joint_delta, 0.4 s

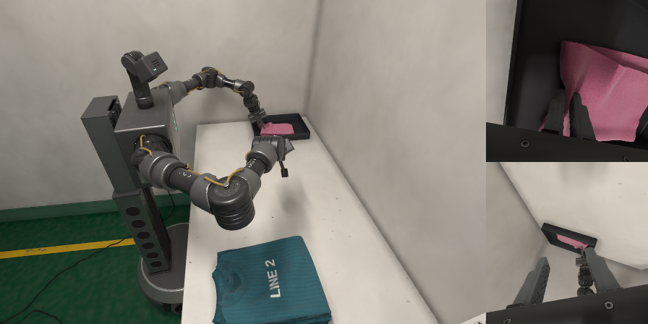R joints 107 57 -99 117 -37 8 57, 555 -181 269, 38 70 -61, -86 2 -52, 49. L joints 90 49 -104 82 -57 -9 29, 643 418 37, 36 -2 -93, 93 -5 36, 9. Torso joints 685. Base. Camera 249 -970 875, 14 78 -61, 98 -20 -3

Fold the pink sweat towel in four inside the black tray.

L500501500502501499500515 B500500500
